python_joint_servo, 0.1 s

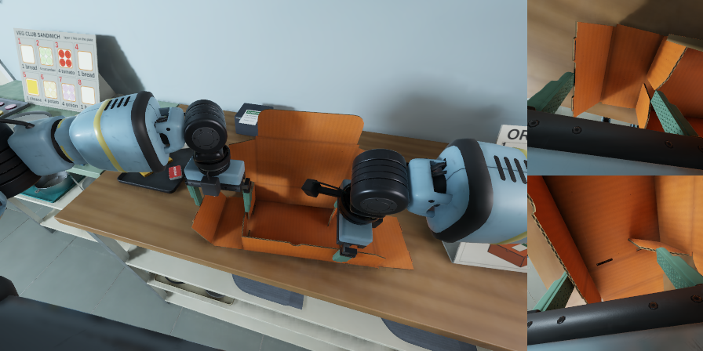R joints 112 31 -97 116 73 -82 -4, 459 -93 64, 23 1 -97, 97 1 23, 110. L joints 107 41 -88 108 86 -89 69, 471 177 73, -1 -1 -100, 4 -100 1, 110. Torso joints 437. Base. Camera 176 17 490, 69 14 -71, 20 -98 0
right.servo_j([1.963, 0.536, -1.698, 2.018, 1.266, -1.428, -0.064])
right.gripper.move(0.110)
left.servo_j([1.868, 0.721, -1.528, 1.884, 1.495, -1.561, 1.205])
left.gripper.move(0.110)
torso.move(0.437)
base.move(0.000, 0.000, 0.000)

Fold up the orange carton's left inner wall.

right.servo_j([1.959, 0.535, -1.699, 2.012, 1.273, -1.426, -0.071])
left.servo_j([1.879, 0.724, -1.516, 1.886, 1.512, -1.574, 1.200])
left.gripper.move(0.109)
